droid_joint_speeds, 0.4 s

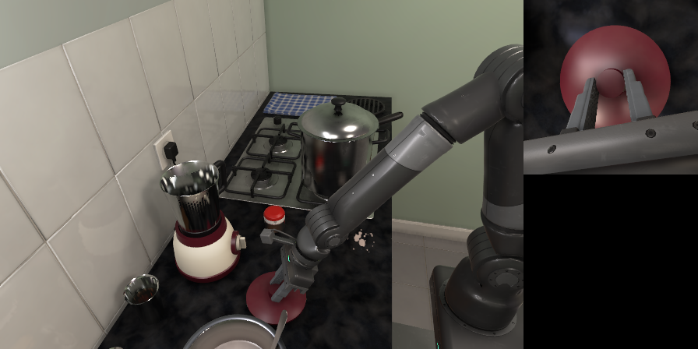R joints 1 8 22 129 -14 13 13, 530 169 35, 47 17 -87, 33 -94 0, 33. Camera 374 632 729, 27 -76 -59, -95 -29 -7

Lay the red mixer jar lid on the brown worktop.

[-0.04, 0.02, -0.04, 0.01, -0.05, -0.03, 0.05, 0.99]
